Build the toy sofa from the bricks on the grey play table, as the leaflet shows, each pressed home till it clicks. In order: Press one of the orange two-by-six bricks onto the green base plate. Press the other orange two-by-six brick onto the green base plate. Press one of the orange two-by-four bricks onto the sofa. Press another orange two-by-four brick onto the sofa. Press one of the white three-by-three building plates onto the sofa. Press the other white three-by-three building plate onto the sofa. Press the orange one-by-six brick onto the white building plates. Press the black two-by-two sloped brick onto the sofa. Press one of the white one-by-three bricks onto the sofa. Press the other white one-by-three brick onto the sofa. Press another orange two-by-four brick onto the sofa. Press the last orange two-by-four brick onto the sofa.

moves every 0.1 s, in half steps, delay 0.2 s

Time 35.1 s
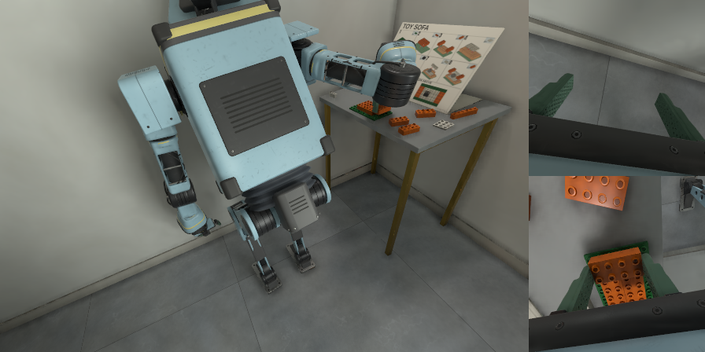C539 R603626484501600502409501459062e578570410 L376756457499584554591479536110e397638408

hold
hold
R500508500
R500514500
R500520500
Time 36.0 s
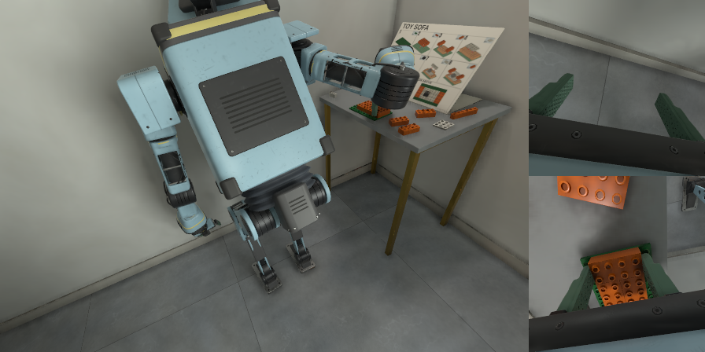C539 R603628485501600502409502459062e578571410 L376756457499584554591479536110e397638408

R500504500
R500500500
R500500500499500502510
hold
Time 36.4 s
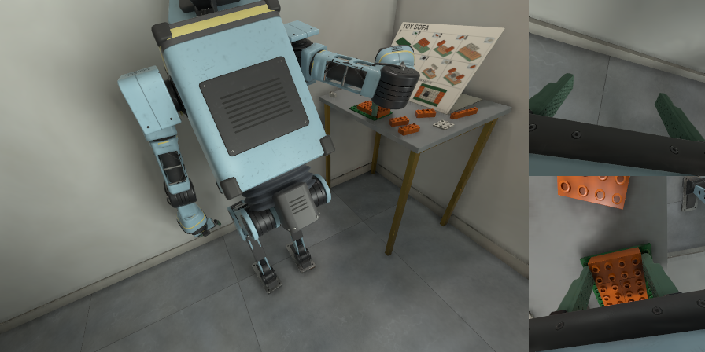C539 R603628485501600502409502459062e578571410 L376756457499584554591479536110e397638408

hold
hold
R500496500
R500480500
R503462497500502500500
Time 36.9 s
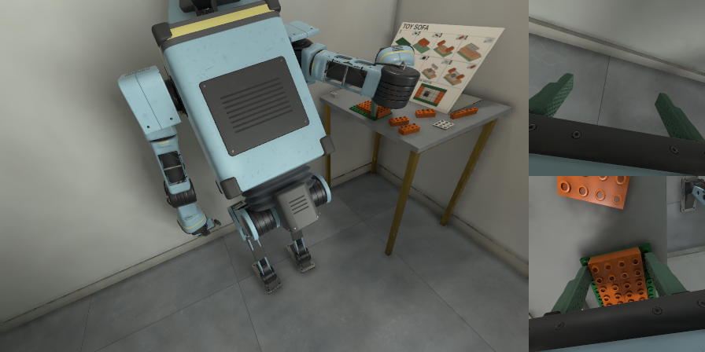C539 R603628485501600501409501459072e578571411 L376756457499584554591479536110e397638408

R528458490500512500500
R553466481500526500500
R578480474500538500500
R590492466499544502506
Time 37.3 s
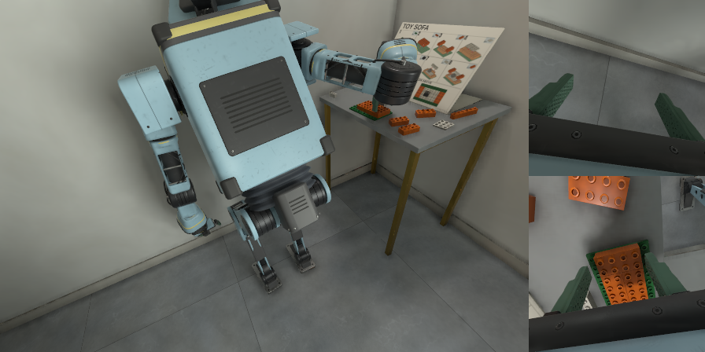C539 R607621483501600501407501464072e579567410 L376756457499584554591479536110e397638408

R595496464499546502500
R594498466500544500500e518504520
R586500471500540500500
R574508474498536499500
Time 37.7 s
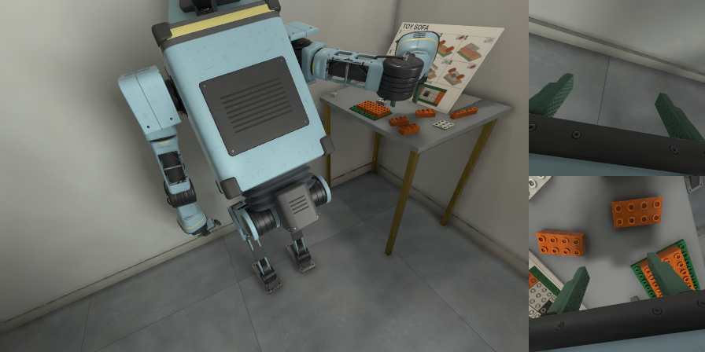C539 R624619477500600501400500492078e581566412 L376756457499584554591479536110e397638408

R550520484499524497500
R527530492501512498500
R510522496500506500500
hold
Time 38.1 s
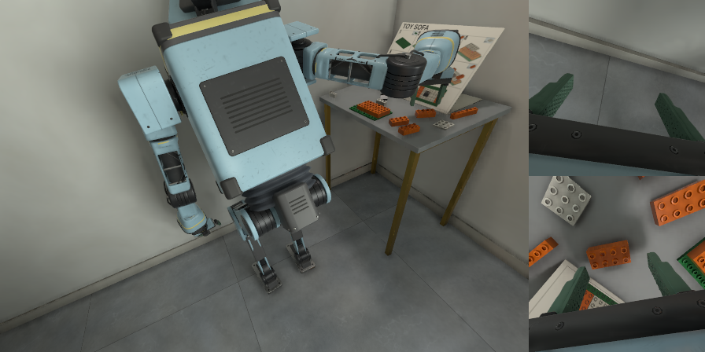C539 R641621472500600501402500518078e585568417 L376756457499584554591479536110e397638408

hold
R500500500
R500504500
R502514501500500496500
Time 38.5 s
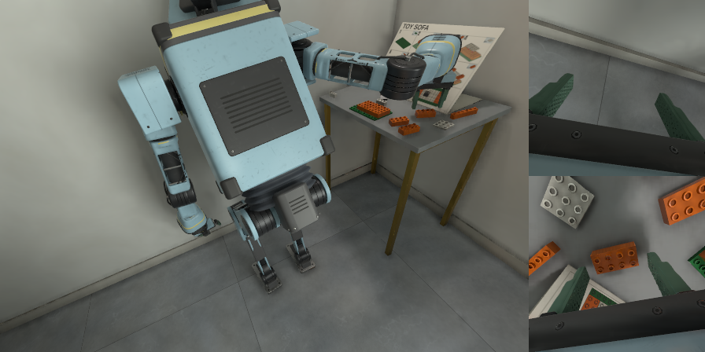C539 R641623472500600501402500520078e585568418 L376756457499584554591479536110e397638408

R504526502
R504530502499500497500
R502528501
R500516500
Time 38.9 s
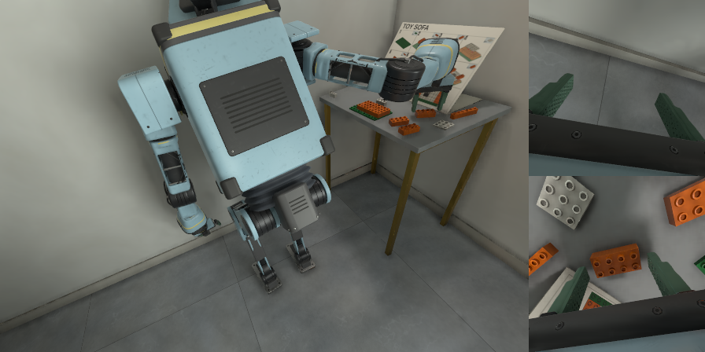C539 R642627472502600501402502520078e584570417 L376756457499584554591479536110e397638408

hold
R500500500
hold
R500500500500500500460
R500500500500498500460
R500500500500500500460
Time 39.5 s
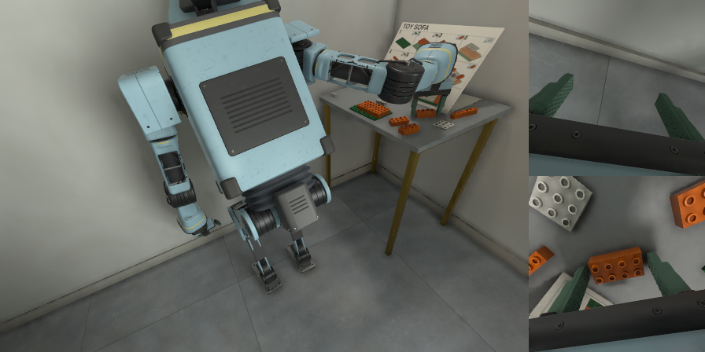C539 R642630472503600501402502520078e584571418 L376756457499584554591479536110e397638408

R500500500500500500460
R500496500500500500490
R500476500500500500490
R494454504500498500490
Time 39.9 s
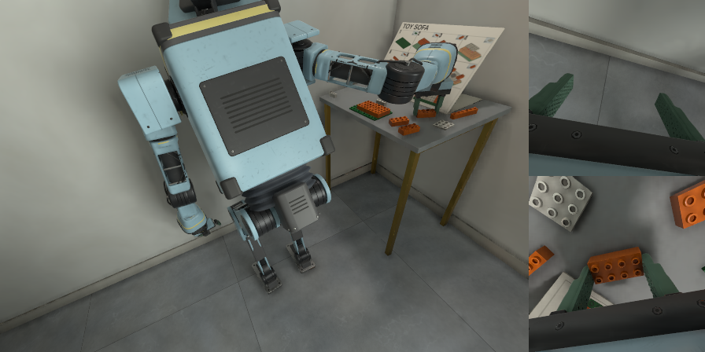C539 R642630472503600501402502520062e584571418 L376756457499584554591479536110e397638408

R468448526500488500500
R438454550500478500500
R417466569500472500500
R409476577500468500500
